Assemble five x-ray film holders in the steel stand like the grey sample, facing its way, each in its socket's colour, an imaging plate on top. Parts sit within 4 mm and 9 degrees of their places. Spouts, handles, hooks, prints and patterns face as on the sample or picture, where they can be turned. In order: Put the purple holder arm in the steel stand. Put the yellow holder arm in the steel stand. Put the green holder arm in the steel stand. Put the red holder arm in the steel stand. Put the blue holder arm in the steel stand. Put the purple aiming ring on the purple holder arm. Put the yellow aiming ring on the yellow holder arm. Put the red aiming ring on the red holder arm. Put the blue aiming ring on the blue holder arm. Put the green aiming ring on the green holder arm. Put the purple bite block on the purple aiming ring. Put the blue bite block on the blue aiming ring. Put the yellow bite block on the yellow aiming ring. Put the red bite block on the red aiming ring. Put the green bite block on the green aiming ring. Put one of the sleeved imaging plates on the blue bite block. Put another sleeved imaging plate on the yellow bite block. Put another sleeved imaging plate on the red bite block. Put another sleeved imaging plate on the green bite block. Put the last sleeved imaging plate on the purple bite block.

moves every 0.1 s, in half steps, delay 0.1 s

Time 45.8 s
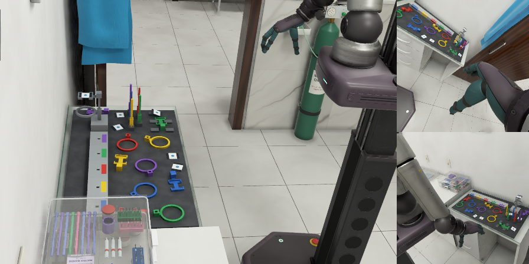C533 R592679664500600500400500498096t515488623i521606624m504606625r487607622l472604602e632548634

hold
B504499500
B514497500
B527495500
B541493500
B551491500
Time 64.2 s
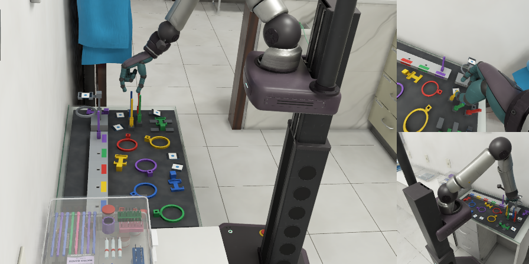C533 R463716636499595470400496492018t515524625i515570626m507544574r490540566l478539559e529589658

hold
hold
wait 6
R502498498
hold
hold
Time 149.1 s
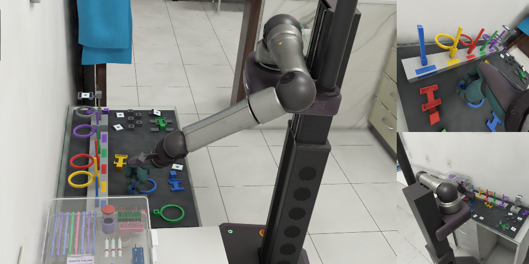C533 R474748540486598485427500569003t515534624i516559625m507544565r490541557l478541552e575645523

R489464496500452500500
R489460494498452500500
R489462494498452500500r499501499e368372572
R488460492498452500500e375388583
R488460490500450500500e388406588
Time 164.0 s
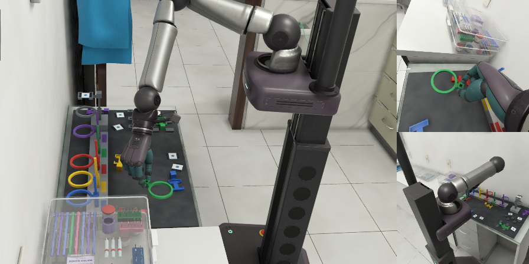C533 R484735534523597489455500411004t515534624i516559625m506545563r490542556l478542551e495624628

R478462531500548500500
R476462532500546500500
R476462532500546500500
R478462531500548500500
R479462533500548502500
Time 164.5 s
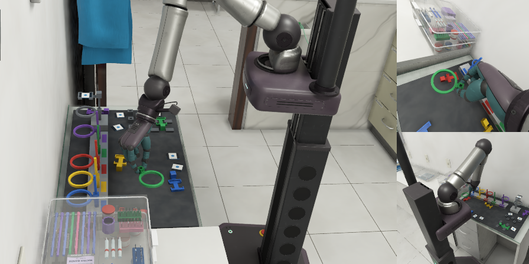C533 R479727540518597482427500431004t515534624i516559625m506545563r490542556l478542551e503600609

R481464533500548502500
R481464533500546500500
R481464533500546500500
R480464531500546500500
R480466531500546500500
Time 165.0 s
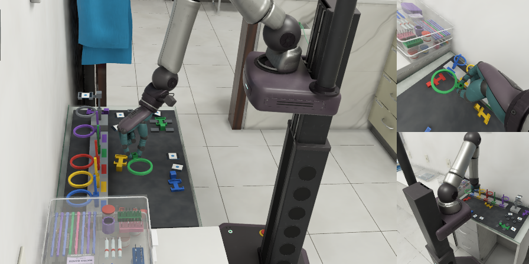C533 R474720547510597476408500461004t515534624i516559625m506545563r490542556l478542551e512588596

R480468531500546500500
R479472533500548500500
R479474533500548500500
R477478536500548500500
R477482536502546500500
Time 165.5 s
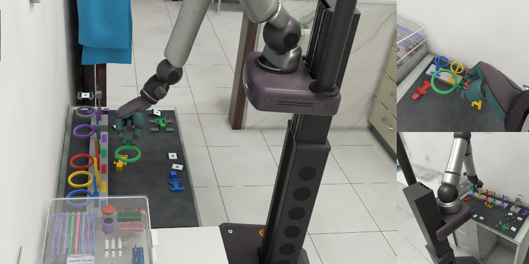C533 R468713553502596474400500495004t515534624i516559625m506545563r490542556l478542551e521581585

R476486538502546502500
R475490536500546502500
R476494538500548502500
R474496539500548500500
R474498539500548500500
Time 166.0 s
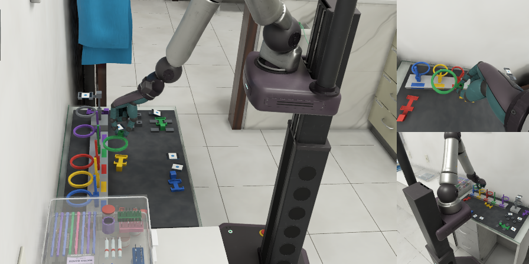C533 R462711561493597475404500529004t515534624i516559625m506545563r490542556l478542551e530581572

R474502540500546500500t503516495i502485495r500501500
R472502541500546502500
R472502541500546502500
R472500539500548502500e574628359
R471498535500546502500e570648372
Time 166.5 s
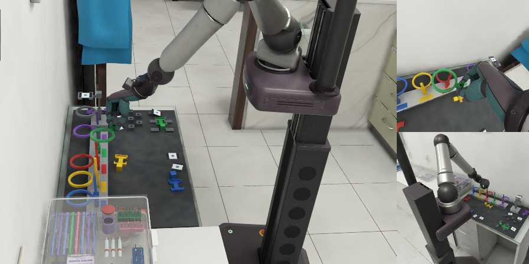C533 R456712569485597479420501560003t516534624i515560626m506545563r490543556l478542551e539592551

R471496537500546502500
R470498539500546502500
R470498541500548502500
R472500541500548502500
R472502539500548502500
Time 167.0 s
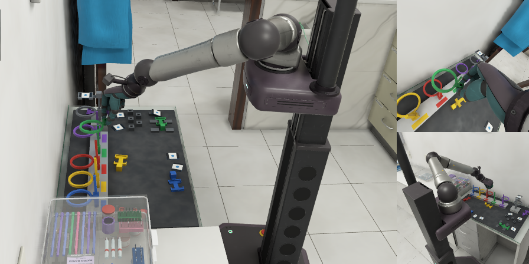C533 R449712577478596485445500583003t516534624i515560626m506545563r490543556l478542551e549621531

R472502541500548502500
R474504539500544502500
R479510533500538502500
R485520526500528500500e475552507
R493534516500516500500
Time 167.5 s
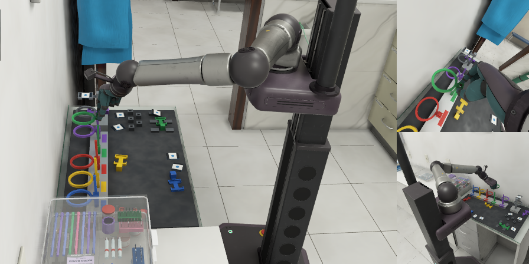C533 R443713585473596494475499597003t516534624i515560626m506545563r490543556l478542551e545638530

R498534509
R501524504
hold
hold
hold
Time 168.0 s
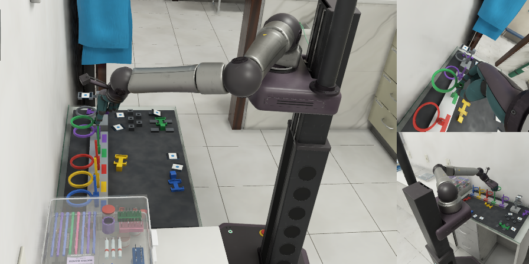C533 R442718587473596496482499598003t516534624i515560626m506545563r490543556l478542551e542644531

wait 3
R511502504500502502500t501515495i503484494
R517504504501502504500
R517510504
R509514502
R503522503500500502500
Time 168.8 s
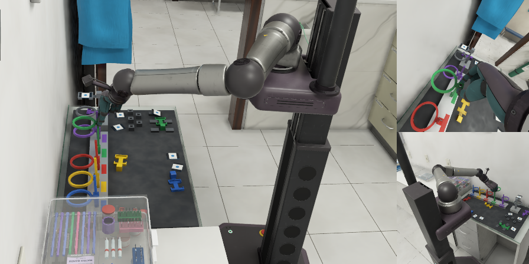C533 R443719587472596496483499599003t516534624i516560626m506545563r490543556l478542551e544645530

R500532502
R502550502
R500564502498500502500
R498570502
R498568500e494554510
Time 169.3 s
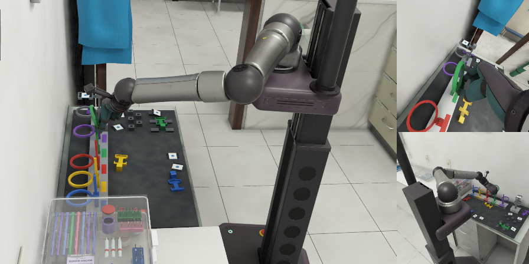C533 R444727587471596497483498599003t516534624i516559626m506545563r490543556l478542551e543650530

R498560500e496550509
R496550499e496542509
R496538499e495528507
R495530497
R495520497
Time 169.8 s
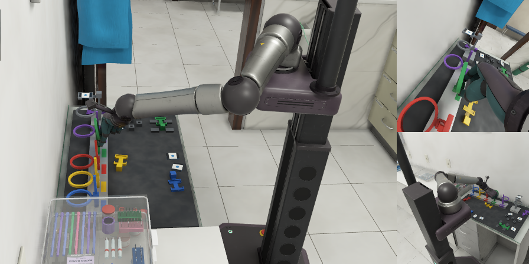C533 R444739587470595496483499599003t514534624i516560626m506545563r490543556l478542551e543658532

hold
hold
Rt505515495
hold
hold
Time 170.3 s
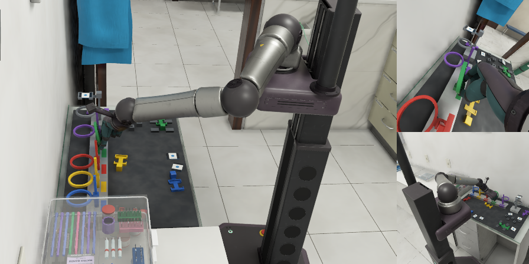C533 R444742587470595496483499599003t514534624i516560626m506545563r490543556l478542551e543660532

R498478500
R505458503
R514444507500502500500
R526446515500508500500
R546474531500520498500
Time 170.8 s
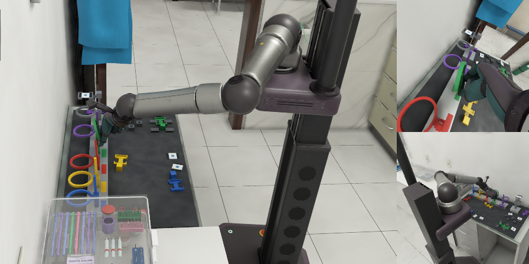C533 R444737588470595496483499599003t516534624i516560626m506545563r490543556l478542551e543656531

R564506548499532496500
R574530558499540494500
R579540561499544494500e505530503
R581542562499544494500e499532506
R581542562499544494500e497528507
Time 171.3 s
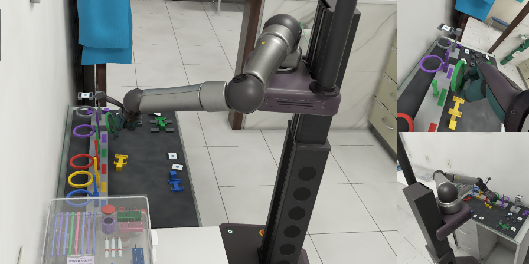C533 R457738597472596502505499600003t517534624i516560626m506545563r490543556l478542551e545656530

R571542554499538494500e493522508
R557542545499530494500e488524511
R535546527497520497500
R520546516
R508532507
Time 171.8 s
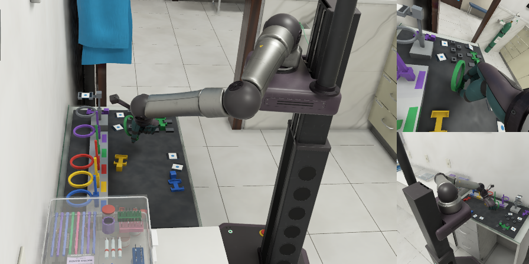C533 R470747607477597508531500595003t517534624i516560626m506545563r490543556l478542551e544661532

R503516503
R502504502
hold
hold
hold
hold
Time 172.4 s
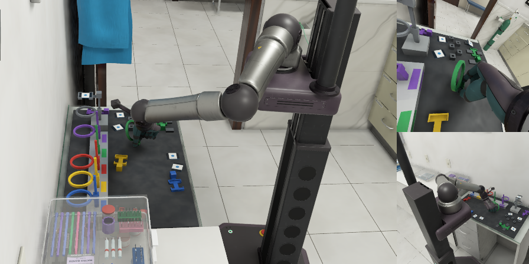C533 R471752608477597508532500595003t517534624i516560626m506545563r490543556l478542551e543664533

R500506502
R498512502502498500500e493502504
R491512504e483498508
R483506506t501515495e475492509
R483500508e479492509
hold
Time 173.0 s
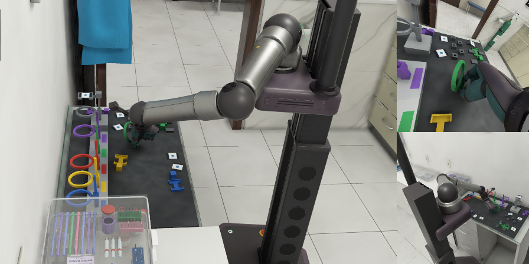C533 R469754608477597508531499595003t516534624i516560626m506545563r490543556l478542551e541663534

hold
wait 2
R502498502t501508498i501492498
Rt501500500i500499500
Rt500498500i500502500
Rt500496500i500504500
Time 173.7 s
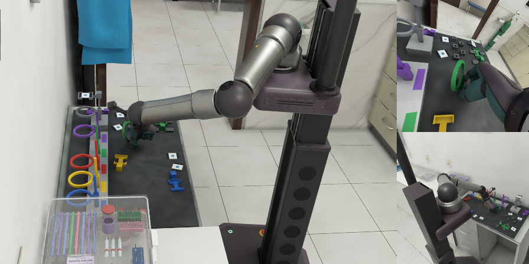C533 R469754609477597508531499595005t516533624i516561626m506545563r490543556l478542551e540663535

Rt499490499i499510499m500500502r500499502l500499501
Rt499487500i499514500m500498506r500498504l500500503
Ri499510500m500499504r500499503l500499503
Rm500500506r500499506l501498506
Rm500500506
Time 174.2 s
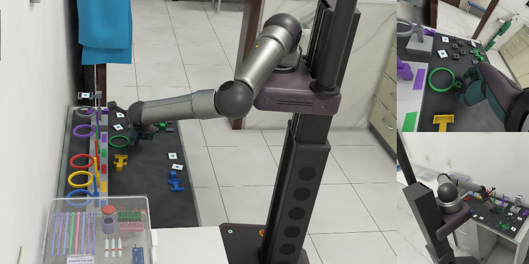C533 R469754609477597508531499595024t515520624i515574626m506544568r490541559l478541553e540663535

Rr500499505l500500503
R502484502r500500502l500500502
R502462502m500500501r500500502
R497444503
R489438506500498500500
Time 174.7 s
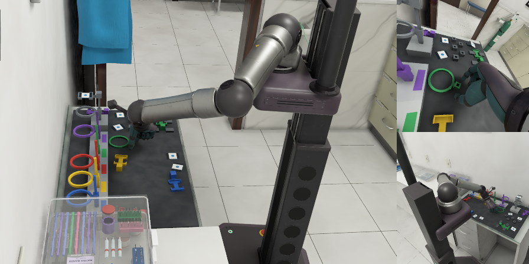C533 R469751609477597508532499595026t515518624i515575626m506544573r490540565l478540559e540661534

R487460507500496500500
R491498506
R497522505
hold
R502510502
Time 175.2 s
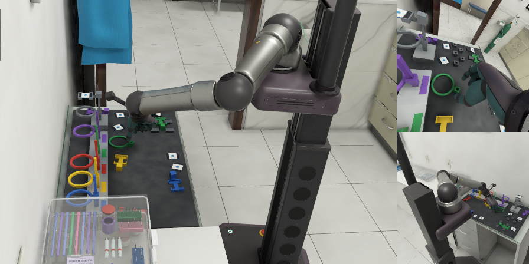C533 R467746609477597508530499595026t515518624i515575626m506544574r490540566l478539559e538657534

hold
hold
hold
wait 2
R502508502498500502500t500512500i501487500
R502518502
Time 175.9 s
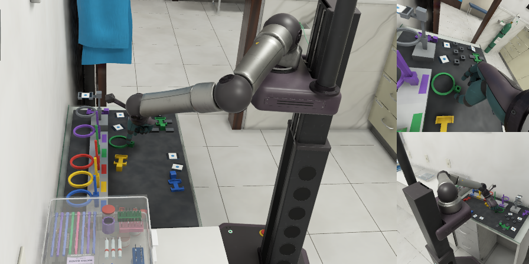C533 R467747609477597508530499595026t515519625i515575626m506544574r490540566l478539559e538658534

R502528502498502500500t500512500i501486500e501522504
R500530502498502500500t500504500
R500524502t500503500
R500518502t500500499i500497499
Rt500507498i501491497r500500499l501500500
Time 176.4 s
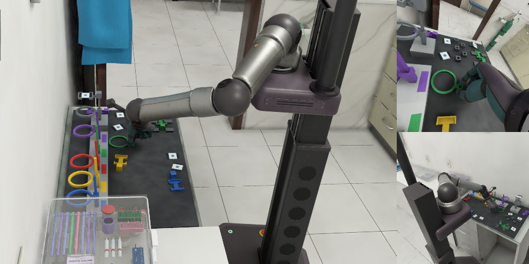C533 R467753609477597507531500595006t515531625i516560626m506544574r490540566l478539559e538662535

Rt501510497i502489496m500500497r500500497l501500498
Rt501511497i502489497
Rt501512496i502489496m500500497r500500497l501500497
Rt501513496i502488496m500500497r500500497
Rt501514496i502486495m500500497l500500498
Rt501515496m500500497r500500497l500500498
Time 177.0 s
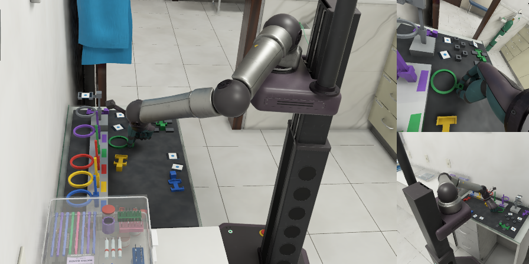C533 R467753609477597507531501595004t516532624i517558626m506544570r490540562l479540556e538662535

Rt501516495i501485494m500500497l500500498
R500488502500498500500m500500497r500501497l500501498
R502466502500496500500
R502432502500492502500m500500497r500501498l500501498
R503400503500488502500
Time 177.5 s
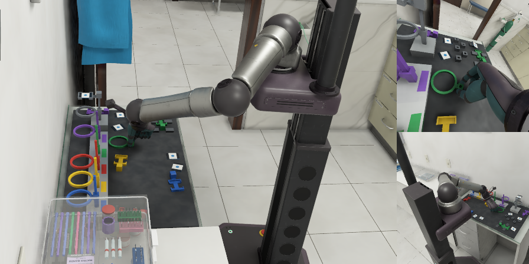C533 R467752609477597507530500595004t515532624i516557625m507544565r490541558l478540553e538661535

R502382500500484502500e524418476
R503376493500480502500m500501499r500501499l500501499e532416477
R497384476500476502500e540424477
R491398451500472502500
R469420435500470502500r499501499
